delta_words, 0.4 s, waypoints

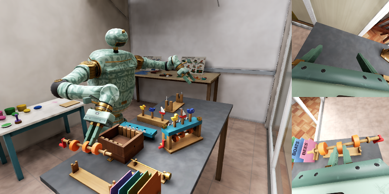R -223 343 538, -31 70 -64, -90 0 44, 15. L 338 282 1235, 61 71 -36, -49 -2 -87, 110. Base. Camera 503, -1 31 95, 100 4 0

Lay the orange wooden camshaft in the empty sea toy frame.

R right 43 up 57 away 63 ccw 12 close 15 L right 0 tipaway 0
